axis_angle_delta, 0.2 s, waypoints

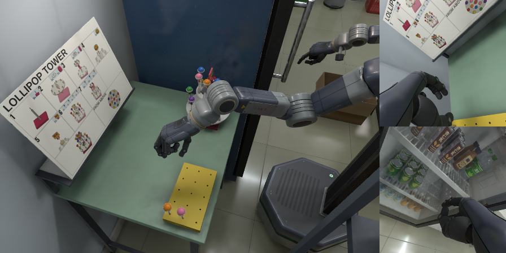R 261 -310 856, -2 -21 -98, 100 -7 0, 0, tips 33 78 95, 29 110 122, 6 40 64, -10 37 59, -22 38 55. L 558 503 988, -3 28 -96, -87 -47 -11, 34, tips 15 -22 124, 24 -71 125, 6 -71 125, -10 -40 66, -21 -39 59. Base. Camera 303 864 1652, 30 -55 -78, -89 -46 -1

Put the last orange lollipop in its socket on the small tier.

right position: 0.0 0.0 0.0; thumb: 0.0 0.0 0.0; index: -0.1 -0.1 0.0; middle: 0.0 0.0 0.0; ring: 0.0 0.0 0.0; little: 0.1 -0.1 0.1
left position: -1.7 4.9 -2.6; rotation: 0.16 -0.22 0.96 13.0; gripper: 3.4; thumb: 0.0 0.0 0.0; index: 0.0 0.0 0.0; middle: 0.0 0.0 0.0; ring: 0.0 0.0 0.0; little: 0.0 0.0 0.0
base: -0.1 0.0 0.0
